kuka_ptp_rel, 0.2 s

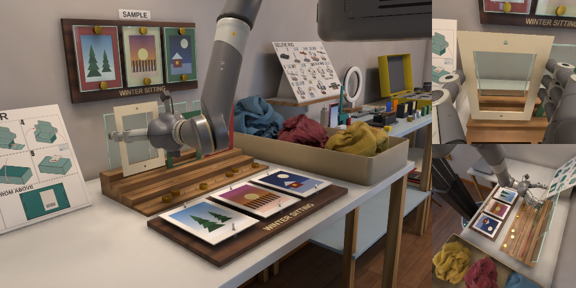R joints 30 87 26 107 27 -112 99, 700 -77 189, 96 -26 -12, -26 -96 0, 136, tips 0 -81 176, 30 78 178, 0 78 178, -30 78 178. Torso joints 985. Camera 16 666 401, 50 -83 -25, -86 -51 -3

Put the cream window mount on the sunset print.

PTP_REL {A1 1.31, A2 -5.01, A3 0.48, A4 8.36, A5 2.53, A6 4.48, A7 -2.70}
GRIP(121.0)
